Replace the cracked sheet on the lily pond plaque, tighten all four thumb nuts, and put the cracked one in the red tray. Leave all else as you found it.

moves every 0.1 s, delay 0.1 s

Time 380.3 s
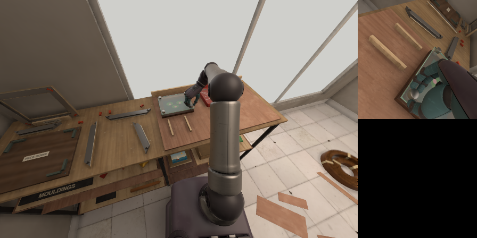C550 R521635393500600500410500456019t515529624i524563625m507562625r490540566l478539560e535556326

Rt500505499i499497499m500497499
R501499499500503500500t501514495i498493497m499493496r500500498l501501498
R501499499500510500500t502523491i498488495m499488494r500500497
R501499499500522500500t503525490i498487495m499487494l501501497
R500499498500541500500i498486495r500500497
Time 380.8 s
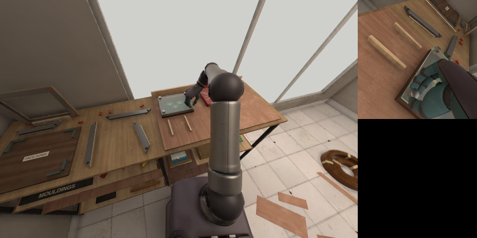C550 R521635393500600500408500460011t515534623i524561625m506559624r490540564l479540558e535556325

R500499498500558499500r500500497l500500498e493467462
R500499497500569500500t503516495i498490497m500492497l500500498
R500499498500575500500t503519493i498490496m500492496r500500497l500500498
R500499498501577500500t503521492i498489496m500491496l500501498
R500499497501576500500r500501497l500501498
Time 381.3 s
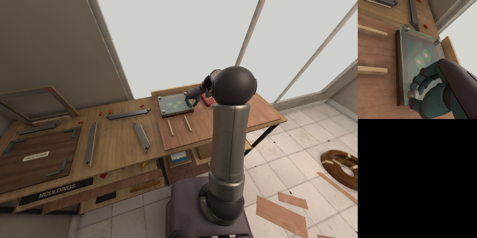C550 R521636393501600499407501536011t514533624i524560625m506558624r490540560l479540554e533545312

R500499497501571500500t504520493i498490497m499492497r500501497l500501498e473479452
R500499497501566500500t504519493i498491497l500501498
R499500498501561500500t504517494r500501498l500501498
R499500498501557500500t504515495i498492497m500493497
R499500499501554500500t504514495r500502499e430513481
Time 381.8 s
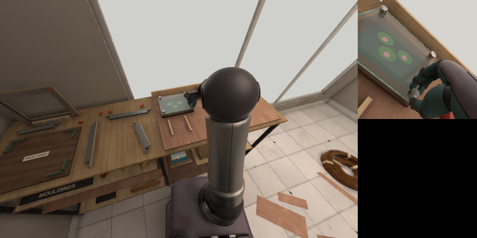C550 R522636392500600498471502596010t514534623i525560625m505559625r490541556l478542551e523536295

R498500499501555499500
R498500500501558499500t504516495i497489497m500493497
R498498500501562498500t505522492i497487496m500491496
R498497500501568498500t505524490i497486495m500491495
R498497500501572498500m500490495
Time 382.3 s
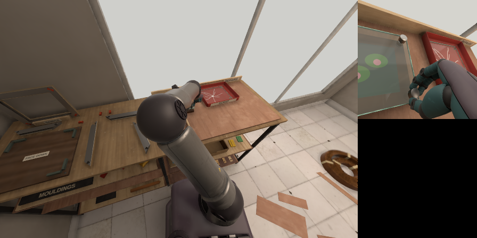C550 R522636393498600498544502590010t514534623i524559625m506557624r490543556l478542551e492547290

R497497501501576497500t505522492i497488496m500492496
R498497501500573497500t506519493i497489496
R498498500500561497500t505516495i497490497m500493497e482563540
R499498499500545498500t503509497i498493498m500495498
R499498498500527498500t500502499i500498499m500499499
